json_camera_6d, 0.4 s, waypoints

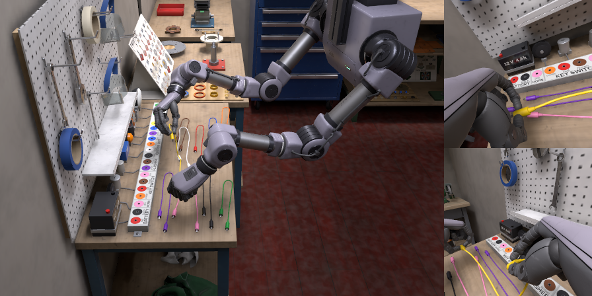R -174 -58 1571, 23 97 -8, -83 15 -54, 3, tips 15 38 124, 21 56 125, 5 56 125, -12 43 56, -28 40 51. L -121 151 1421, -11 73 68, 93 -18 33, 1, tips 16 -34 108, 22 -55 110, 5 -45 63, -12 -42 56, -28 -41 51. Base. Camera 1000, 0 -83 -56
{"right": {"position": [-0.174, -0.058, 1.571], "rotation": [0.509, -0.190, -0.839, -0.829, 0.152, -0.538], "gripper": 0.003, "thumb": [0.015, 0.038, 0.124], "index": [0.021, 0.056, 0.125], "middle": [0.005, 0.056, 0.125], "ring": [-0.012, 0.043, 0.056], "little": [-0.028, 0.040, 0.051]}, "left": {"position": [-0.121, 0.151, 1.421], "rotation": [-0.360, -0.665, 0.655, 0.927, -0.176, 0.332], "gripper": 0.001, "thumb": [0.016, -0.034, 0.108], "index": [0.022, -0.055, 0.110], "middle": [0.005, -0.045, 0.063], "ring": [-0.012, -0.042, 0.056], "little": [-0.028, -0.041, 0.051]}, "base": [0.000, 0.000, 0.000]}

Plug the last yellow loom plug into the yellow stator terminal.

{"right": {"position": [-0.191, -0.113, 1.602], "rotation": [0.403, 0.020, -0.915, -0.900, 0.190, -0.392], "gripper": 0.000, "thumb": [0.018, 0.057, 0.117], "index": [0.020, 0.045, 0.120], "middle": [0.005, 0.047, 0.120], "ring": [-0.012, 0.043, 0.056], "little": [-0.027, 0.040, 0.051]}, "left": {"position": [-0.106, 0.061, 1.397], "rotation": [-0.531, -0.732, 0.426, 0.845, -0.492, 0.208], "gripper": 0.000, "thumb": [0.017, -0.040, 0.106], "index": [0.022, -0.049, 0.106], "middle": [0.005, -0.045, 0.063], "ring": [-0.012, -0.042, 0.056], "little": [-0.027, -0.040, 0.051]}, "base": [0.000, 0.000, 0.000]}
